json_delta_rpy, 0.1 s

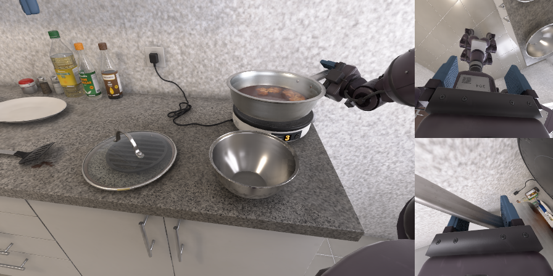R 527 -750 1104, 98 -18 0, 11 58 -80, 61. L 460 -9 1333, 0 0 -100, 0 -100 0, 94. Camera 190 -54 1343, 65 -49 -58, -60 -80 0

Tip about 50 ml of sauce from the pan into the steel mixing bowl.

{"right": {"position": {"x": 1.8, "y": 4.8, "z": 0.6}, "rotation": {"roll": -0.2, "pitch": -0.2, "yaw": 2.7}, "grip": 0.56}}
